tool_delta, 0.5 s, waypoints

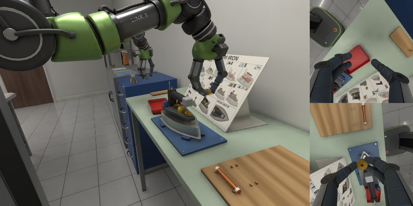R 145 143 472, 0 100 0, -98 0 -22, 15, tips 0 -17 145, 12 15 147, -12 15 146. L -53 169 917, 0 100 0, 52 0 85, 45, tips 0 32 146, 12 -30 147, -12 -30 147. Base. Camera 344, -3 35 94, 100 8 0

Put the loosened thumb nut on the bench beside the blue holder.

R549493600500500510485t500510496i500491497m500492497 L500500500500500500501t500500500i500500500m500500500 B500500500
